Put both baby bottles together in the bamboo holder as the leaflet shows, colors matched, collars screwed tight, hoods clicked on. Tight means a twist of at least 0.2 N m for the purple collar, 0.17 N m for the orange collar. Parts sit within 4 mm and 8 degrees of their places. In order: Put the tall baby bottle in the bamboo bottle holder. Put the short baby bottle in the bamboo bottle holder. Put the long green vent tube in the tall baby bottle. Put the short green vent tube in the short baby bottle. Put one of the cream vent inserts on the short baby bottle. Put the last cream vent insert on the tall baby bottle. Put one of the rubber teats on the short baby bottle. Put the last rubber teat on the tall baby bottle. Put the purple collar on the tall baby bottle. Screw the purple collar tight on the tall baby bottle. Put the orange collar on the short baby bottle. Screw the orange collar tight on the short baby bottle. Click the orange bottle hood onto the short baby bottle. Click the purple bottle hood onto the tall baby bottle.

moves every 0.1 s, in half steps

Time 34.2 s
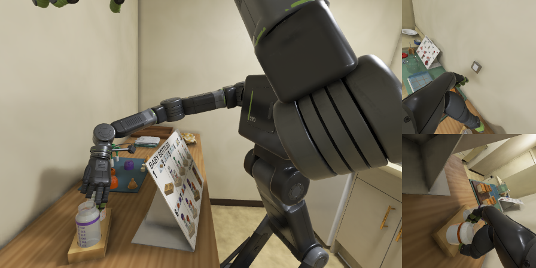C515 R425599380476595482555498417049t515513624i524577626m506577625r490543556l478542551e472531460 L456474327430558541542489590096t515512623i521394624m504394625r487393622l472396602e535507297

R502508502
R502508502
R502508502
R502508502
R502510502i498491498m500494499
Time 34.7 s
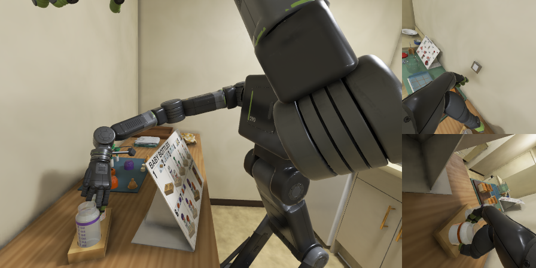C515 R425602380476595482555498417049t515513624i524577626m506577625r490543556l478542551e472533459 L456474327430558541542489590096t515512623i521394624m504394625r487393622l472396602e535507297

R502508502
R502508502
R502504502
R502502502
hold
hold
